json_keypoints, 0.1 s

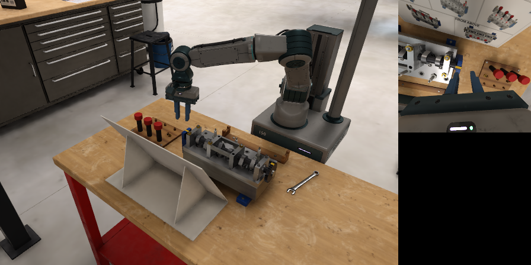R 515 -234 197, 2 -2 -100, 36 -93 2, 26. Base. Camera 1190 402 783, -63 -52 -58, -64 77 0
{"arm": {"points": [513.4, -231.5, 316.8, 507.0, -211.9, 196.4, 523.9, -255.2, 197.4]}, "base": [0.0, 0.0, 0.000]}

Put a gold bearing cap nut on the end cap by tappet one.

{"arm": {"points": [495.3, -272.6, 298.7, 483.4, -257.0, 178.1, 512.9, -292.9, 179.5]}}
